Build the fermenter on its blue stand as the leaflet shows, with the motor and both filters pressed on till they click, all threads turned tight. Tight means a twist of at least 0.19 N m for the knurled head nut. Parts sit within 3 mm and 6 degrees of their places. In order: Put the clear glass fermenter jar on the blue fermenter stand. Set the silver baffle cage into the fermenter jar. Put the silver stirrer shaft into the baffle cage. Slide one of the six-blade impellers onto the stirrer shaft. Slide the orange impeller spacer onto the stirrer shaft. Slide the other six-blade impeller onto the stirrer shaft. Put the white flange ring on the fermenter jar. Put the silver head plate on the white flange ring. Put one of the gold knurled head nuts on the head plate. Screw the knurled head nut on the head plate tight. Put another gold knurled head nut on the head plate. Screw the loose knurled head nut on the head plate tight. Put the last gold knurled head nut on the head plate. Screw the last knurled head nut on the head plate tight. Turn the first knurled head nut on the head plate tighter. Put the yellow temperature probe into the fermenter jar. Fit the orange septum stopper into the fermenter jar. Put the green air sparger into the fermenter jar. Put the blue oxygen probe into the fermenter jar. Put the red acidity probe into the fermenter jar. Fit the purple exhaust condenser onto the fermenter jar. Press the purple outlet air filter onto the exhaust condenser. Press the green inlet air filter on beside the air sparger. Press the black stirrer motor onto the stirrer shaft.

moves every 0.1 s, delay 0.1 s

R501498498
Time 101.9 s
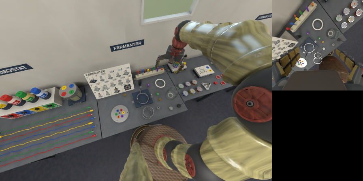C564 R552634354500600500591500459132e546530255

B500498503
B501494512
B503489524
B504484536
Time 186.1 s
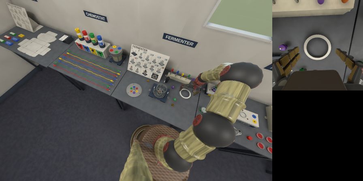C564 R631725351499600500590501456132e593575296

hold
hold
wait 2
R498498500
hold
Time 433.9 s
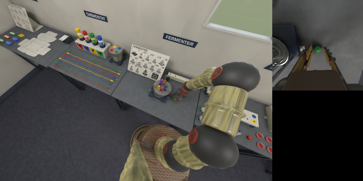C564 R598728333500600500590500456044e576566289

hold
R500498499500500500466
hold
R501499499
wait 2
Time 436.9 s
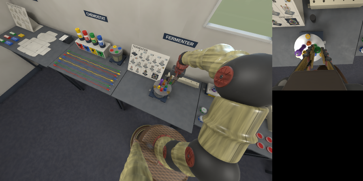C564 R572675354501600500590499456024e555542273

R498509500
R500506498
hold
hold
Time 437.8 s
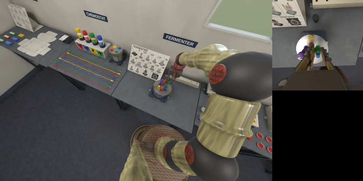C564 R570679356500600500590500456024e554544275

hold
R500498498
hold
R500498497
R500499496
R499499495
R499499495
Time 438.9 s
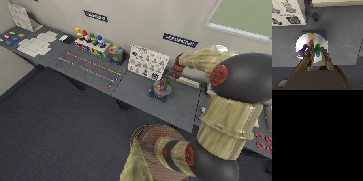C564 R569679354500600500590500456024e554544274

R500500496
R500501497
R500502498
R501503499
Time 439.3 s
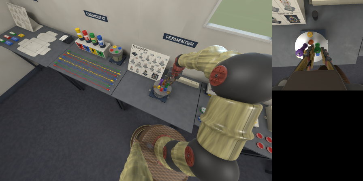C564 R569680353500600499590500456024e554544274

R501504499
R501504498
R500504498
R500503498
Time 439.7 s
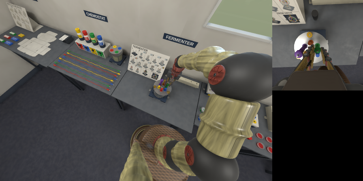C564 R569682353500600499590500456024e554545275

R500503498
R500505497
R500507497
R500509497
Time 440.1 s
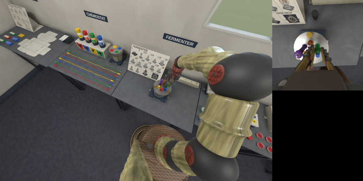C564 R569683353500600500590500456024e554545276

R500511496
R500512496
R500514496
R501499499500500500500
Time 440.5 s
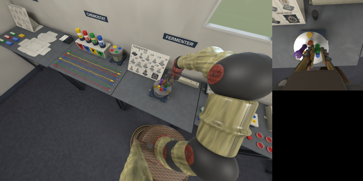C564 R569683354500600500590500456024e554545277

hold
hold
R500499497500500500500
hold
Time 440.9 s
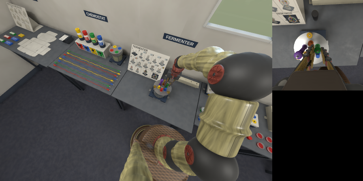C564 R569683353500600500590500456024e554545276

hold
hold
R500499497500500500510
R500499497499500500500
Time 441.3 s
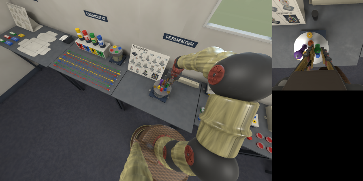C564 R569683353500600500590500456024e554545276

hold
hold
hold
hold
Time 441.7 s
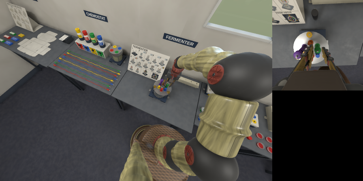C564 R569684353500600499590499456034e554545276

R501497498
R501488499
R501477499501500500520
R502465503501498500500
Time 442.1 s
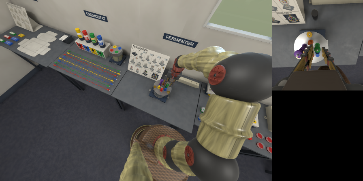C564 R569681353500600499590499456034e554544275

R504458508501496500500
R510471523500491500500
R517495536500484500500
R519519542499482501500
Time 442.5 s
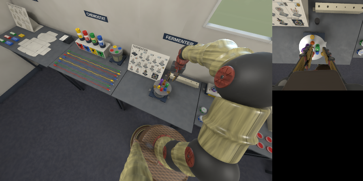C564 R572668360500600500594500465042e554541273

R518530540500483500500
R516535535501484500500
R514535531501484500500
R513536528501486500500
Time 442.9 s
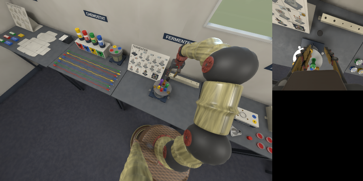C565 R579681376500600499599500490054e559552288

R512537526502488500500
R509531520502491500500
R506520513501494499500
R503509506501497499500
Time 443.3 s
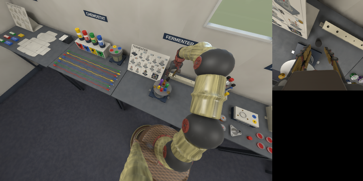C565 R584696386500600499600500506054e563566302

R501503501
hold
hold
hold
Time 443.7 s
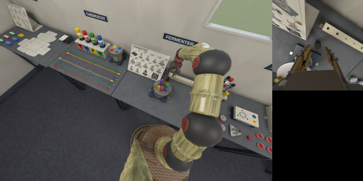C564 R584697387500600500600500507054e563567304

R501508500
R502516500
R502519499500500501500
R501515499
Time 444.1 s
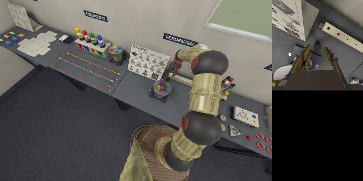C565 R585703388500600500600500507054e564570306

R500514498
R500514498
R501513499
R501512499
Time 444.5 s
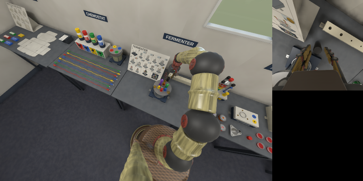C564 R584709388499600500600501507054e565573308

R501507499
R500501498
hold
R500497498501500500461
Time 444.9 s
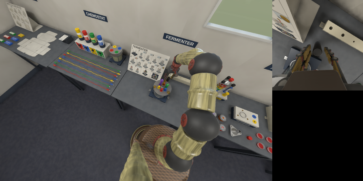C565 R584712387499600500600501507054e565575309

R501498499
R501499499500500500500
hold
hold
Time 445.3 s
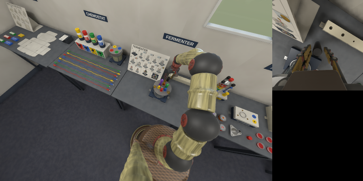C564 R585712388499600500600501507048e565575309

hold
hold
hold
hold
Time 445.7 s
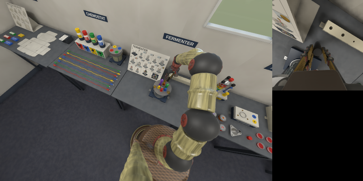C565 R585712387500600500600500507034e565575309

hold
hold
hold
hold
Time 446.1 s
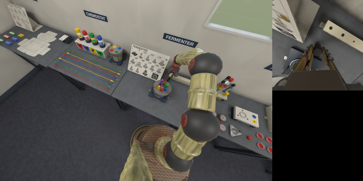C565 R585712387500600500600500507033e565575309

hold
hold
R500497498
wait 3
R500486498
R499472496500499500500
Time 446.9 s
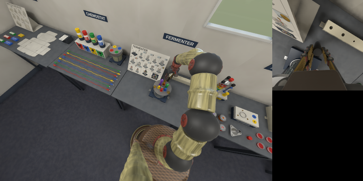C565 R584712387499600500600501507033e565575309

R496458492500496500500
R492451487500494500500
R490448486500493500500
R490448484500493500500
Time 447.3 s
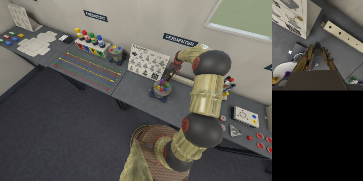C565 R582697384500600501599500512033e563565301

R491449484499493500500
R490448484499493500500
R489450482499492501500
R487451479500491501500
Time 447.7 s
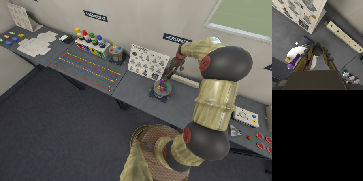C564 R578676378500600501598500522033e559552290

R484454475500488500500
R481457471499485500500
R479461468499484500500
R479466467499484501500
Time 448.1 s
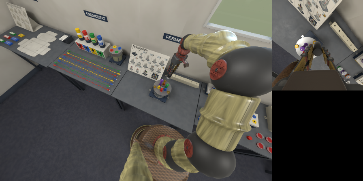C564 R571658369500600501592500539033e554542275

R477480464499483501500
R477497465499482500500
R485519476499488500500
R494532490
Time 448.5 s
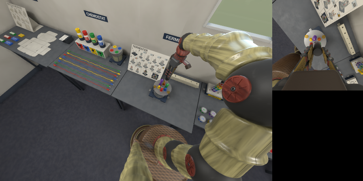C564 R562650355500600500580500560033e549535261

R500533498
R501525499
R501516497
R500508496
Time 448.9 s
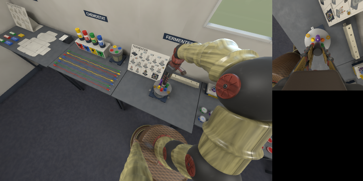C564 R560664353500600499578501563033e549538265

R500502497
hold
hold
R501498499
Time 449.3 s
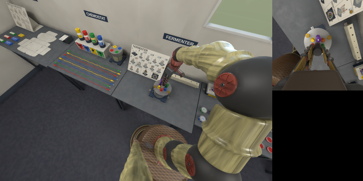C564 R560666353500600500578500563033e550539267

hold
hold
R501498499
hold
hold
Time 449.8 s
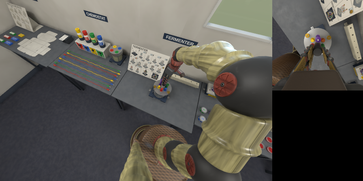C564 R560667353500600500578501563033e550539267

hold
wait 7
R500498498
R500499498501500500500
R501500498
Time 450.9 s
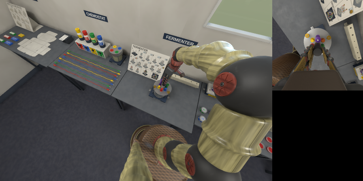C564 R560667353500600500578500563033e550539266

R501501498
R501502498
R500503499
R500503499
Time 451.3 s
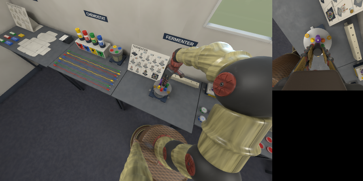C564 R560668352500600500578500563033e550539267

R500503498
R501503498
R501503498
R501503499
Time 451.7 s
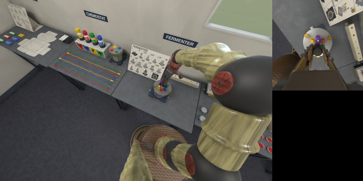C564 R560671352500600500578500563033e550540268

R500503499
R500503498
R500503498
R501503497
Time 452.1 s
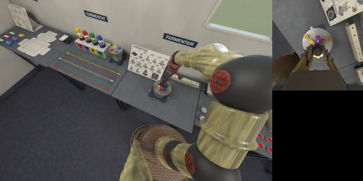C564 R560673353500600500578500563033e550541269

R501503497
R501505497
R500507497
R500509497
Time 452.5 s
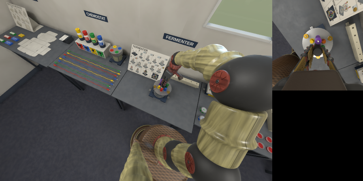C564 R560674353500600501578500563033e550541270

R500512497
R500514496
R500516495
R500518495
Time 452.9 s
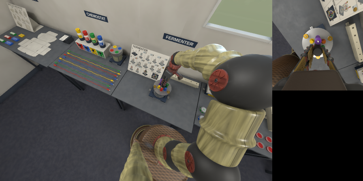C564 R560674354500600501578500563033e550541272

R500519495
R500498499
hold
hold
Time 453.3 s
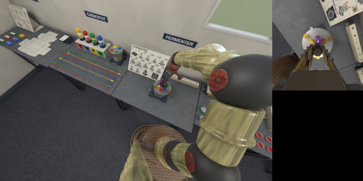C564 R560674354500600501578500563033e550541272

hold
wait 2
R500497498
R500495498
hold
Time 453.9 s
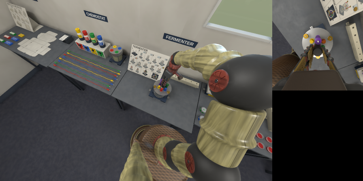C564 R560674353500600500578500563033e550541270

hold
R500497498500500500500
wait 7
R500498498500500500510
hold
hold
hold
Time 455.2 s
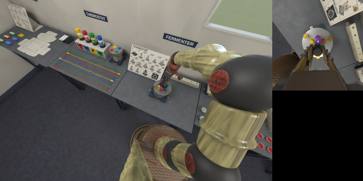C564 R560674352500600500578500563033e550541270

hold
R501499499
hold
hold
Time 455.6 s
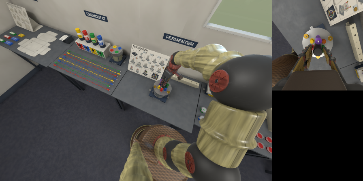C564 R560674353500600500578500563043e550541270

R501495498
R500483497
R502471495501500501537
R511466485
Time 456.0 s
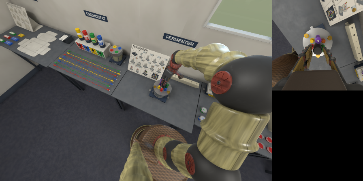C564 R560670352500600500578500563043e550540268

R521467474
R528475464
R532484458
R534489457
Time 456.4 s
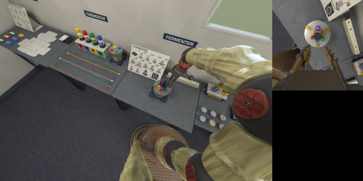C564 R571658339499600502578500563063e551533251

R534489458
R532489459
R529489462
R522492471
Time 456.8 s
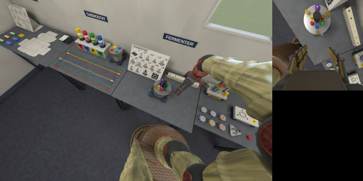C564 R582654324499600502578500563080e550531241

R514495482
R507498492
hold
hold
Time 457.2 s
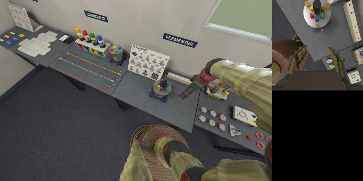C564 R587653318499600501578500563080e549530236

hold
R500498498
hold
hold
